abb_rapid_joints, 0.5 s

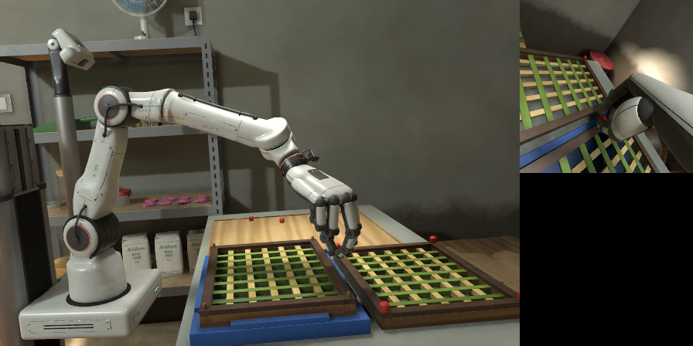R joints 11 14 95 -51 46 47, 704 -203 874, 8 -9 -99, 69 -71 12, 8, tips 21 51 176, 33 81 178, 9 79 178, -14 61 80, -31 59 72. Torso joints 291. Base. Camera 593 -1077 1171, -6 99 -14, 100 5 -6
MoveAbsJ [10.9,14.1,95.1,-51.4,46.0,47.0], vmax, fine, tool0;
g_MoveTo 7.8;
Set_thumb [21.4,50.6,176.2];
Set_index [33.3,80.5,177.5];
Set_middle [8.8,78.8,177.9];
Set_ring [-14.0,61.3,79.5];
Set_little [-31.2,59.4,72.2];
Set_torso [291.0];
Set_base [0.0,0.0,0.0];

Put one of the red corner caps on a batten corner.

MoveAbsJ [23.4,16.2,93.7,-35.2,31.4,28.1], vmax, fine, tool0;
g_MoveTo 0.0;
Set_thumb [21.0,61.9,173.0];
Set_index [32.2,75.9,176.5];
Set_middle [8.4,73.8,175.8];
Set_ring [-14.1,61.7,79.3];
Set_little [-30.4,58.9,72.9];
